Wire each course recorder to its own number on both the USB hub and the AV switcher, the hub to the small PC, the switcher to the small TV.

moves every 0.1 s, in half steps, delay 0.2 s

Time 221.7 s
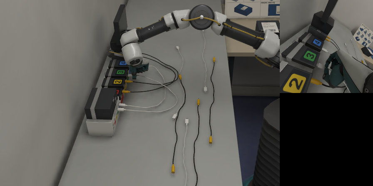C538 R475730578491600504525498597000t516538606i521552608m506544570r490541562l479540556e547653562

Rt503509495i499491494m500500499r500500499l500500499
R487494494
Rt502510494i498490493
R491494495t503508496i501492496
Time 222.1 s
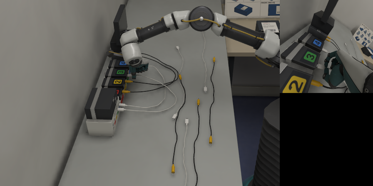C538 R474730578491600504525498597000t515539606i519552608m506544569r490541562l478540556e546654561

R490494499
hold
R487496500t504509495i502490494
hold
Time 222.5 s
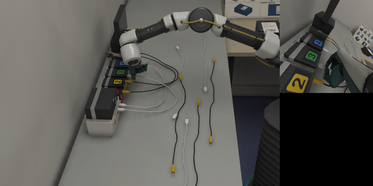C538 R473730577491600504525498597000t515539606i519553609m506544569r490541561l478540556e545655560

Rt504510494i502489493
R492496499
Rt504511493i502488492
hold
Rt504513492i502487491m500500499r500500499
hold
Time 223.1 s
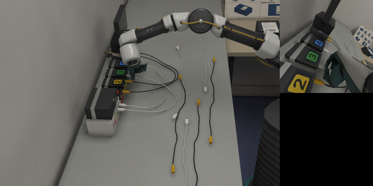C538 R473730578491600504525498597000t515539606i519553608m506544569r490541561l478540555e545655560

R501498498500500500500t505514492i503486491
R501496498
R499494497t504514491i503485490l500500499
R501494498499498502500t504509494i502491493m500500501r500500501l501500500
R503494497t503500499i500502498m500500502r500500502l501499502
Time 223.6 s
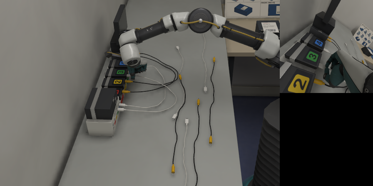C538 R473730578492600504525498597000t515539606i519553608m506543568r490541561l478540555e545655560

Rt503493500i499509499m500501504r500499505l501498503
R504494499t502492501i498510500
R506494500t502491501i499509501m500500502l500500502
Rt501495501i499504501m500500502
